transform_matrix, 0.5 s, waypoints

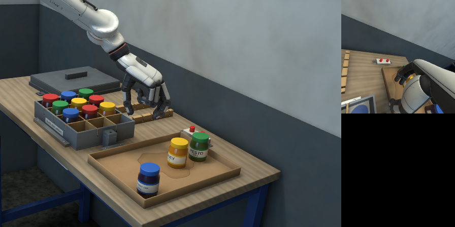R 669 -103 123, 3 -1 -100, 83 -55 3, 58, tips 21 27 176, 34 106 178, 9 107 177, -14 57 94, -30 55 84. Base. Camera 9 -1335 690, 49 79 -38, 87 -48 12
matrix: 0.552 0.833 0.030 0.669 0.834 -0.552 -0.008 -0.103 0.010 0.029 -1.000 0.123; gripper: 0.058; thumb: 0.021 0.027 0.176; index: 0.034 0.106 0.178; middle: 0.009 0.107 0.177; ring: -0.014 0.057 0.094; little: -0.030 0.055 0.084
base: 0.000 0.000 0.000

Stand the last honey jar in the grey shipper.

matrix: 0.554 0.832 0.030 0.720 0.832 -0.554 -0.016 -0.258 0.003 0.033 -0.999 0.119; gripper: 0.059; little: -0.030 0.056 0.084
